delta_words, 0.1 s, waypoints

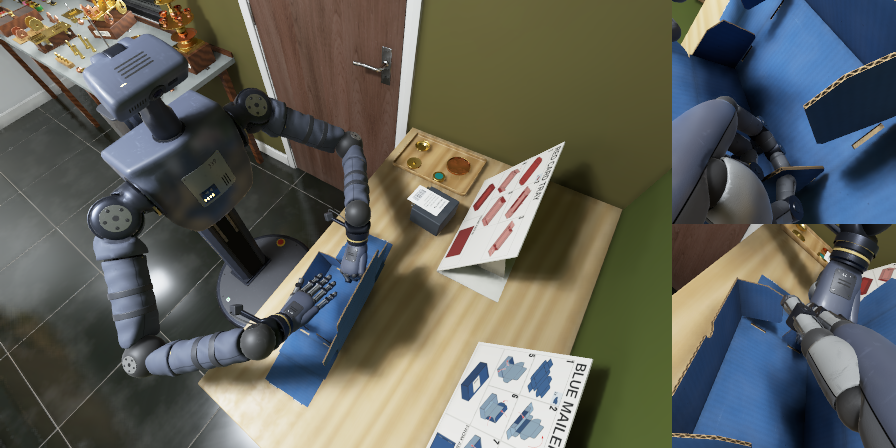R -164 858 270, 9 99 14, 57 -16 80, 30, tips 56 104 75, 27 144 97, 4 154 102, -17 145 97, -40 123 85. L -18 930 398, 27 96 -4, 47 -10 88, 0, tips 18 -37 107, 20 -50 107, 7 -45 63, -10 -43 56, -22 -42 51. Base. Camera 969, -8 84 53, 100 9 0

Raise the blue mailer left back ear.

R left 6 down 12 near 3 tipaway 4 tipright 1 open 1t500500500i500500500m500500499r500500501l500500500 L left 1 down 5 away 1 tipaway 1t500482488i503515490m500500500r500500500l500500500 B500500500
